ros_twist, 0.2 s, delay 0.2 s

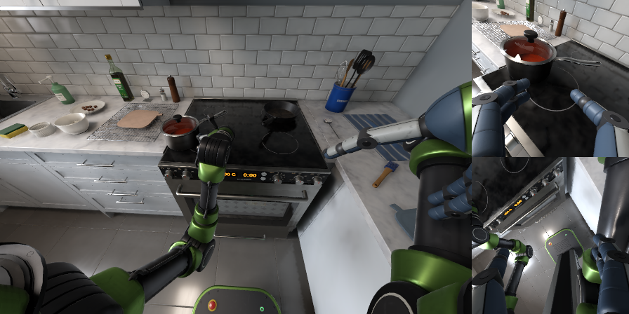R 266 -200 1254, 27 8 -96, -45 -87 -19, 126, tips 0 -75 146, 12 74 147, -12 74 147. L 635 135 1048, 74 50 -46, 61 -78 12, 63, tips 0 41 145, 12 -40 147, -12 -40 147. Camera 115 3 1431, 71 4 -70, 5 -100 0

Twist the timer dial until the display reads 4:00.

right_twist: {linear: {x: 0.000, y: 0.000, z: 0.000}, angular: {x: 0.00, y: 0.00, z: 0.00}}
right_gripper: {position: 0.126}
right_thumb: {thumb_x: 0.000, thumb_y: 0.000, thumb_z: 0.000}
right_index: {index_x: 0.000, index_y: 0.000, index_z: 0.000}
right_middle: {middle_x: 0.000, middle_y: 0.000, middle_z: 0.000}
left_twist: {linear: {x: -0.137, y: -0.181, z: -0.090}, angular: {x: 0.18, y: -0.41, z: -0.37}}
left_gripper: {position: 0.064}
left_thumb: {thumb_x: 0.000, thumb_y: 0.000, thumb_z: 0.000}
left_index: {index_x: 0.000, index_y: 0.000, index_z: 0.000}
left_middle: {middle_x: 0.000, middle_y: 0.000, middle_z: 0.000}
